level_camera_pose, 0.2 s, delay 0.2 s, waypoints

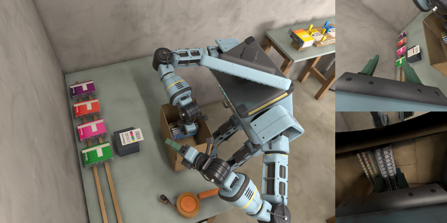R 126 1119 735, -4 99 14, 31 14 -94, 28. L 43 866 498, -76 21 61, 38 91 16, 66. Base. Camera 1211, 2 79 61, 100 -3 0
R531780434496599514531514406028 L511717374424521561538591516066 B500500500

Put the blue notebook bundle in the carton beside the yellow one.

R530781440497599514531514406000 L511717375424521561537592516066 B499500500
